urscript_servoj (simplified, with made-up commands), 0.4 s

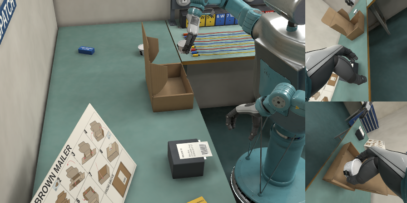R joints 120 104 -82 136 108 -67 -37, 397 -347 952, 30 -16 -94, 45 89 -1, 60, tips 14 12 125, 21 94 127, 4 81 125. L joints 123 72 -101 129 98 -52 -17, 462 211 902, 17 5 -98, -34 94 -1, 64, tips 15 -7 124, 21 -86 125, 4 -87 125. Torso joints 161. Base. Camera 1118 997 1753, -31 -75 -59, -92 39 -1
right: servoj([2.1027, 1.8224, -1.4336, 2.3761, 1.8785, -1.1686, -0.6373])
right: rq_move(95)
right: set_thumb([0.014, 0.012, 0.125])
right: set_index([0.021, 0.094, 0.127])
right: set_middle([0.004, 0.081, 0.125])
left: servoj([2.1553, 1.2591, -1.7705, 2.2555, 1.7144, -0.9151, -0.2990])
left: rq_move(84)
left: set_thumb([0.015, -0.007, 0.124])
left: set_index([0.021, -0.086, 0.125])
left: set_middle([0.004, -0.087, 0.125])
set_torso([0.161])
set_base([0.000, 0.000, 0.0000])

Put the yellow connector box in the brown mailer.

right: servoj([2.1005, 1.8240, -1.4378, 2.3688, 1.8801, -1.1664, -0.6470])
right: rq_move(136)
right: set_thumb([0.015, 0.026, 0.123])
right: set_index([0.021, 0.093, 0.128])
right: set_middle([0.005, 0.074, 0.124])
left: servoj([2.1553, 1.2501, -1.7707, 2.2531, 1.7108, -0.9150, -0.2916])
left: rq_move(85)
left: set_thumb([0.015, -0.008, 0.125])
set_base([-0.023, 0.054, -0.0004])
